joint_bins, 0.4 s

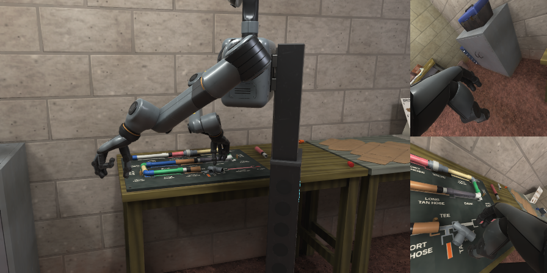R joints 62 28 -106 113 -111 99 29, 194 -109 80, 0 0 -100, -21 -98 0, 55, tips 17 11 123, 27 83 125, 6 83 124, -13 40 67. L joints -59 82 17 128 30 -31 58, 385 455 184, 0 1 -100, -99 -14 0, 56, tips 16 -11 123, 27 -83 124, 6 -83 124, -13 -40 67. Torso joints 783. Base. Camera -176 1362 543, 28 -93 -23, -96 -28 0

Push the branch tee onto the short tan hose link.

121 130 121 119 120 118 127 117 128 132 128 128 123 128 128 123 128 128 128 128 128 128 128 128 128 128 128 150 128 128 128 128 128 128 128 128 128 128 128 128 128 128 128 128
